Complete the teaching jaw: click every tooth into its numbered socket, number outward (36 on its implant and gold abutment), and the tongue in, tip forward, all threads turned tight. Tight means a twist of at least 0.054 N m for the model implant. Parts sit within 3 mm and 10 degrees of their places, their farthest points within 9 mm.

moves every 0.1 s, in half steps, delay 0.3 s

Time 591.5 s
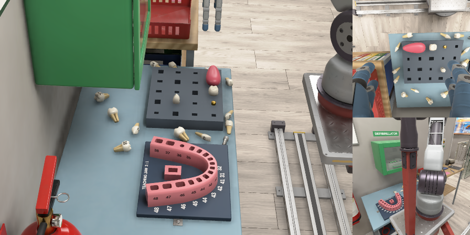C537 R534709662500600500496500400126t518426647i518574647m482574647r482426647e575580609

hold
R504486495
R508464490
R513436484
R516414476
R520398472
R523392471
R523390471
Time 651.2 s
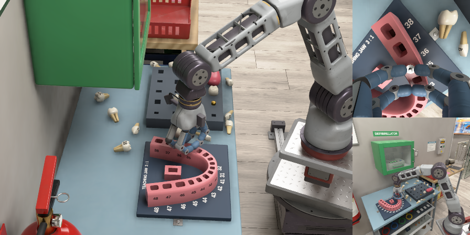C537 R515759562499600500572500569010t519486630i518512631m482507628r482494629e593668608

Rt500499500i500500501m500501500r500499500
R500504500502498501500i500501500
Rt500499500m500501500r500499500
Rt500498500i500502500m500501500r500499500
R500502500500500500500t500497500i500503500m500502500r500498500
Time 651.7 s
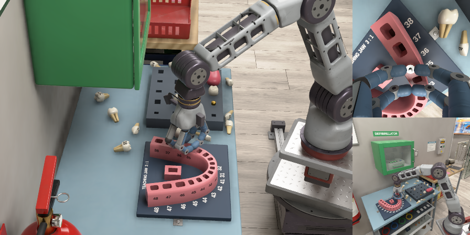C537 R515759562500600499572500570011t519486630i518513631m482508628r482493629e593668608

R500500500t500494500i500506500m500507500r500493500
Rt500493500i500508500m500511501r500488501
Rt500496500i500505500m500510502
R502500501500490500500t500499500r500493501
R503500503500466500500
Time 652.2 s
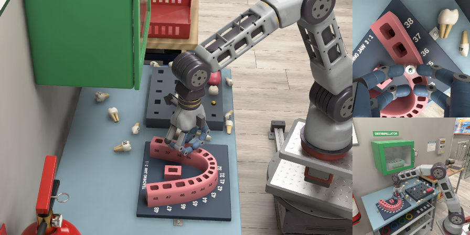C537 R515759562500600500572500570023t519479630i518519631m482514629r482487629e593668608

R505500509500438500500r500498501
R505500513500410500500t500501500
R505500515500392500500
R501500518502386501500
R499500519501386503500
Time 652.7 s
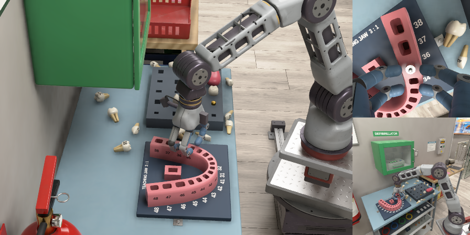C537 R516759564500600500536500593026t519479630i518521631m482520630r482479631e594667609

R496500516500384500500
R492500514500384500500
R488500512500384500500
R485498511500384500500
R484500506502386501500
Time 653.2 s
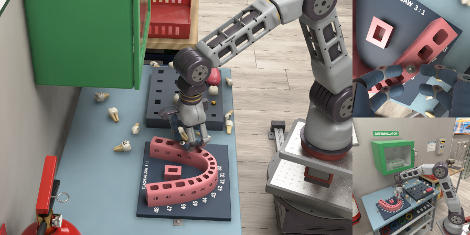C537 R515759568500600500436500577026t519479630i518521631m482520630r482479631e594666611

R483500504502386501500
R483500499500384500500
R484500498500392500500
R489500495500412500500
R491500496500438500500
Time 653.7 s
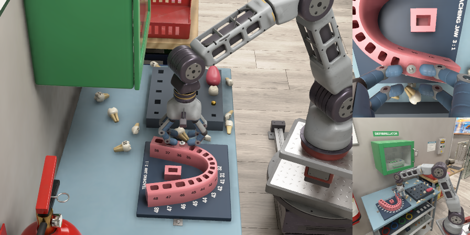C537 R511759570500600500402500481026t519479630i518521631m482520630r482479631e591668611

R494500498500470500500
hold
hold
Rt500501501i500499500m500499501r500501500
Rt500505501i500495500m500496501r500505500
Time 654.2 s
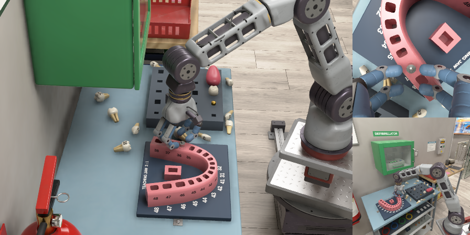C537 R509759569500600500421500438026t519479630i518521631m482520630r482479631e590669610

Rt500505500m500495500
Rt500504500i500495500m500494500r500505500
Rt500503500i500495500m500494500r500505500
Ri500495500m500495500r500505500
Rt500503500i500495500m500496500r500505500
Rt500504500i500500499
R502502501t500501499i500497498m500497499r500502499
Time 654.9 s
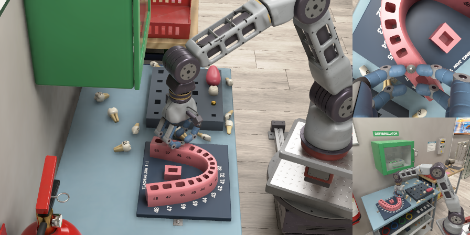C537 R509759569500600500421500438014t519485631i518515631m482513631r482486631e590669610

Rt500502497i500493496m500495497r500504497
hold
Rt500503499i500491497m500496498r500504498
Ri500492497
hold
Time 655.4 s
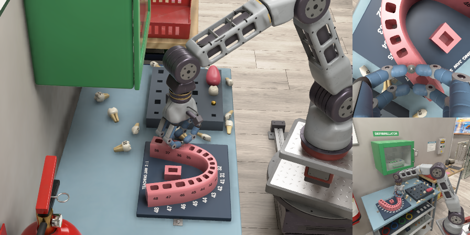C537 R509759569500600500421500438011t519487630i518514631m482508629r482491629e590669610

hold
R500500500
R502500501500502500500
R504502502500522500500
R507502503500548500500
R511504505500576500500
R516504504500596500500
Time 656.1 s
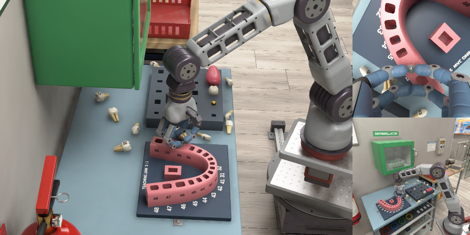C537 R509759569500600499417500444010t519487631i518513631m482506629r482493629e590668610

R517502501500604500500
R518502499500606500500
R517504496500606500500
R516504494501604498500
R513502490501604498500
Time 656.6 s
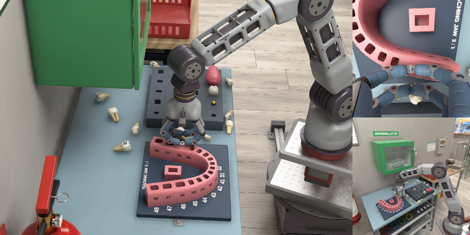C537 R513759570500600499403500524010t519487630i518513631m482506629r482493629e593667611

R512502488500602500500
R509504489500586500500
R504504491500566500500
R502504494500536500500
R501504498500512500500
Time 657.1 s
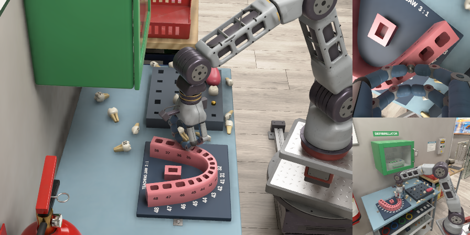C537 R516759567500600500460500592010t519487631i518513631m482506629r482493629e595666611

hold
hold
R500502496501524498500
R501502492501542498500
R500504494500532500500
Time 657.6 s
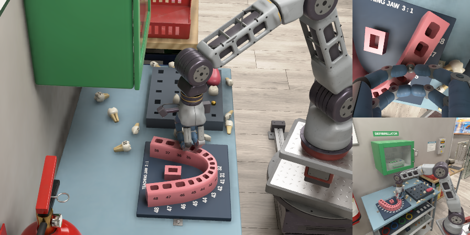C537 R516759566500600500475500597010t519486631i518513631m482506629r482493629e595666610

hold
hold
R500504496498524499500
R499504493498542499500
R498504495501532498500
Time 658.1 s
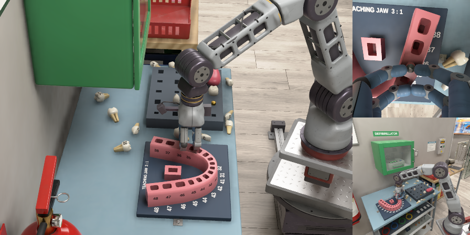C537 R516759565500600500496500600010t519486631i518513631m482506629r482493629e595666610

hold
hold
R500506500500500500500
hold
hold
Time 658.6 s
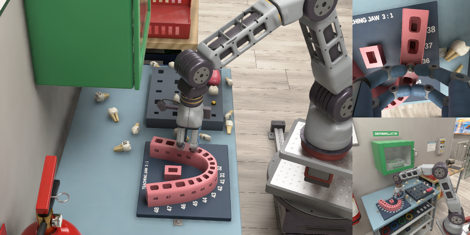C537 R516759564500600500516500599010t519486631i518513631m482506629r482493629e594667609

R500504496499524497500
R499504493499542497500
R498506495500532500500
hold
hold
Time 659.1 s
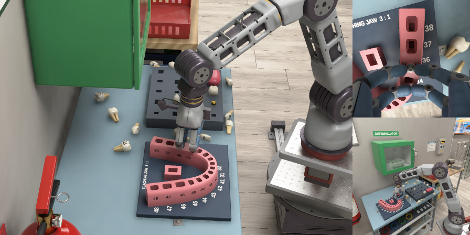C537 R516759564500600499532500595010t519486631i518513631m482506629r482493629e594667609

hold
R500500500500500500500
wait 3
R500500500
hold
Rt500504498i500492497m500497499r500503499
Rt500505497i500492496m500496498r500504498
Rt500504498i500494497m500497499r500503499
R498504499499500497500t500501499i500498499m500499500r500501500
R498506499498500495500t500499500i500501500m500501500r500499500
R498506499499500497500m500501500r500499500
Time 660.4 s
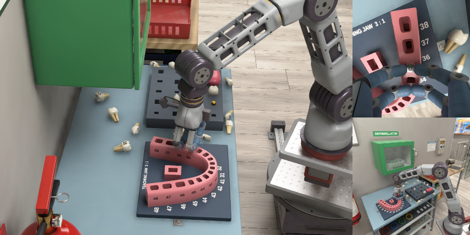C537 R516759564499600500537500593010t519486631i518512631m482506629r482493629e594667609

R500506500501500503500t500498501i500501501m500502500r500498500
R500504500i500502501
Rt500496500i500505501m500504500r500496500
Rt500493499i500508500m500510500r500491500
Ri500508500m500512501r500489501
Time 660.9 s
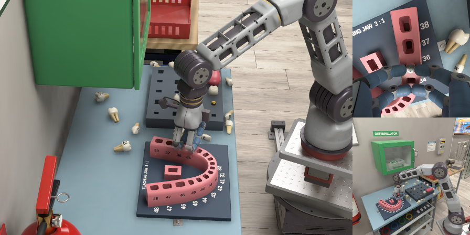C537 R516759564500600500537501593013t519485631i518513631m482508629r482491629e594667609

Rt500497500i500504500
Rr500495501
hold
R501490503
R503474508500502500500
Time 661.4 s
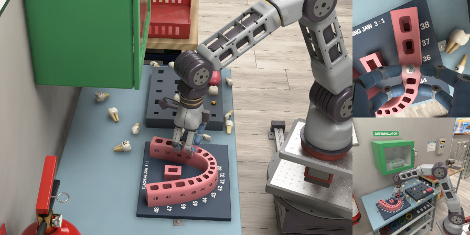C537 R516759563500600499537501593027t519478631i518521631m482520630r482480630e594667609

R512468529500506500500
R527478561501512498500
R539490588499516497500
R545496601499518497500
R545498605499520497500
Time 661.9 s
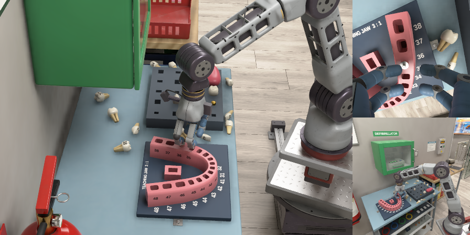C537 R519754570500600500541500591027t519478631i518521631m482520630r482479630e599664613

R545498605501520498500
R545498605501518498500
R546500603501518498500
R543500600501518498500
R540500592501518498500
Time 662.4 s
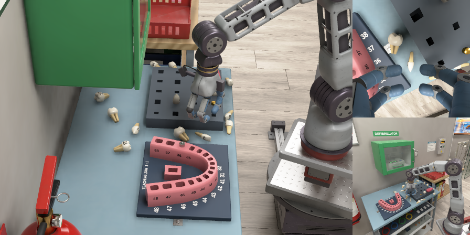C537 R531754598502600498556501583027t519478631i518521631m482520630r482479630e614658626

R531506571501514498500
R518518540501508498500
R508520516
R502510505
hold
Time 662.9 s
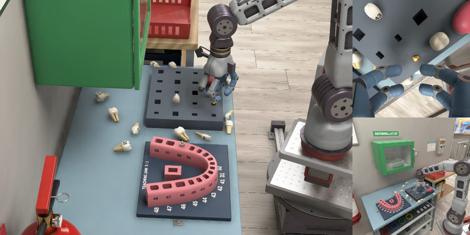C537 R540755619502600497567501574027t519478631i518521631m482520630r482479630e625657632

hold
hold
R502512501
R504522500
R503526499
R500526500t500504500i500498500m500499501r500501501
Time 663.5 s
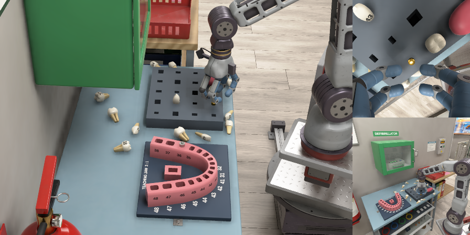C537 R540757620503600497567500574027t519478631i518521631m482520630r482479630e624657632

R500528500t500507500i500495500m500496501r500504501
R500524500i500495499m500495500r500505500
R500514500i500495500m500495500r500505500
Rt500502500i500495500m500495500r500505500
Rt500502500i500495500m500495500r500505500
